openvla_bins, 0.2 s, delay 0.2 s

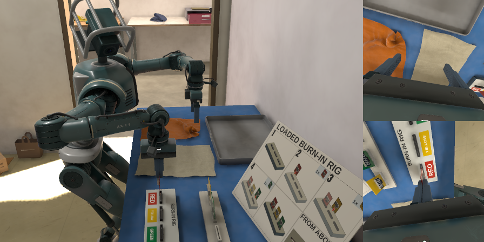R -73 174 1088, 0 91 42, -100 3 -7, 0. L 58 -28 1434, 0 91 42, 7 42 -90, 110. Base. Camera 742, 0 -91 -42

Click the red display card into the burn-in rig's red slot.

129 134 131 128 128 128 1 128 128 128 128 128 128 255 128 128 128
